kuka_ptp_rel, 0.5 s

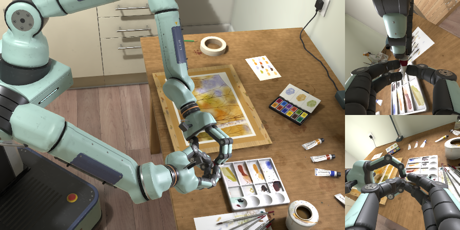R joints -11 69 0 69 53 43 -9, 768 171 148, 23 83 -50, 76 -48 -44, 8, tips 0 -14 177, 15 21 178, -15 13 180. L joints 33 55 21 102 -42 -34 32, 786 212 112, 80 -46 -39, -57 -36 -74, 7, tips 0 18 159, 15 -13 160, -15 -11 160. Torso joints 516. Camera 1010 -501 1077, -33 61 -72, 85 52 4

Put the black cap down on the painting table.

R: PTP_REL {A1 5.76, A2 0.13, A3 10.68, A4 1.74, A5 -8.87, A6 -6.87, A7 -44.73}
R: GRIP(0.0)
L: PTP_REL {A1 0.02, A2 0.21, A3 -0.05, A4 -0.11, A5 -0.02, A6 -0.08, A7 -0.04}
L: GRIP(0.0)
SET_torso({t1 1.6})
